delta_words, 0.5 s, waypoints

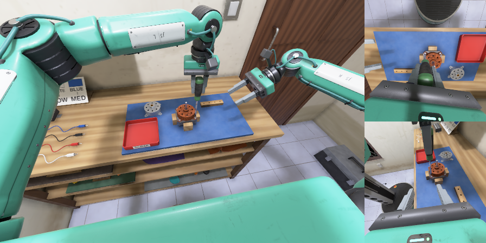R 209 346 418, -80 58 -14, -18 0 98, 60. L 61 315 423, 0 100 -1, -100 0 0, 29. Base. Head -10 50. Camera 548, 0 77 64, 100 0 0

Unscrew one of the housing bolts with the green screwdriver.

R right 0 L down 8 cw 19 close 29 B500500500
